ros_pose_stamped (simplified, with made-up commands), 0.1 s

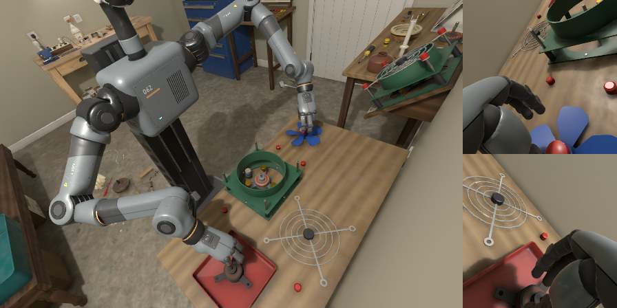R 536 -286 93, 0 -1 -100, 98 21 0, 31, tips 17 23 123, 26 71 125, 6 71 124, -13 40 66. L 501 330 85, 1 0 -100, -61 79 0, 75, tips 17 1 124, 27 -88 125, 6 -94 124, -13 -40 67. Base. Camera 773 -376 731, -51 47 -72, 80 57 -20
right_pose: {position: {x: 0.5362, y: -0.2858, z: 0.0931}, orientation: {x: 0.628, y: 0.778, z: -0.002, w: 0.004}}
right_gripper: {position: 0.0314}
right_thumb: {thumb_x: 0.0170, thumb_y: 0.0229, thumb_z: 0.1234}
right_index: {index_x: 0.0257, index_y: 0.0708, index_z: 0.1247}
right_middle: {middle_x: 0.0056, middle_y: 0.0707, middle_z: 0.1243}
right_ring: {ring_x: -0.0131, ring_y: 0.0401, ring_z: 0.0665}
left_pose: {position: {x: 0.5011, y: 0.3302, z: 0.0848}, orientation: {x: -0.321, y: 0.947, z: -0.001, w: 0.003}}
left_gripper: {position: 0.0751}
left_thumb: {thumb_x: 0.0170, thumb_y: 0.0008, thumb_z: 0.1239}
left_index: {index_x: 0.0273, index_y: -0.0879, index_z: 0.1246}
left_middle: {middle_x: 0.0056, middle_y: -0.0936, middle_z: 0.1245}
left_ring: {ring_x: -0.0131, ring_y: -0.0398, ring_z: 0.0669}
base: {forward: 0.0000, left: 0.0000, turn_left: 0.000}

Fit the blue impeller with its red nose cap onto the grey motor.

right_pose: {position: {x: 0.5362, y: -0.2860, z: 0.0929}, orientation: {x: 0.628, y: 0.778, z: -0.002, w: 0.004}}
right_gripper: {position: 0.0311}
right_thumb: {thumb_x: 0.0171, thumb_y: 0.0224, thumb_z: 0.1236}
right_index: {index_x: 0.0259, index_y: 0.0706, index_z: 0.1242}
right_middle: {middle_x: 0.0056, middle_y: 0.0713, middle_z: 0.1243}
right_ring: {ring_x: -0.0132, ring_y: 0.0402, ring_z: 0.0664}
left_pose: {position: {x: 0.5015, y: 0.3378, z: 0.0829}, orientation: {x: -0.321, y: 0.947, z: 0.000, w: 0.002}}
left_gripper: {position: 0.0562}
left_thumb: {thumb_x: 0.0170, thumb_y: -0.0098, thumb_z: 0.1239}
left_index: {index_x: 0.0267, index_y: -0.0803, index_z: 0.1247}
left_middle: {middle_x: 0.0056, middle_y: -0.0816, middle_z: 0.1245}
left_ring: {ring_x: -0.0130, ring_y: -0.0397, ring_z: 0.0671}
